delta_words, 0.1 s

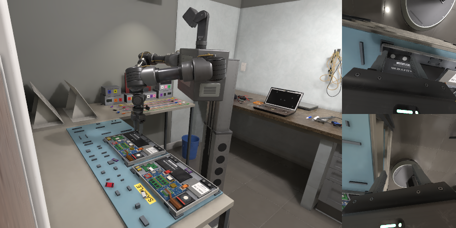R -229 473 1467, 0 100 0, 51 0 86, 70. L -190 517 1188, 0 100 0, 61 0 -79, 61. Base. Camera 570, 2 32 95, 100 -5 0

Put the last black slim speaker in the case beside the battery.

R near 1 L right 1 down 2 near 1 close 10 B500500500
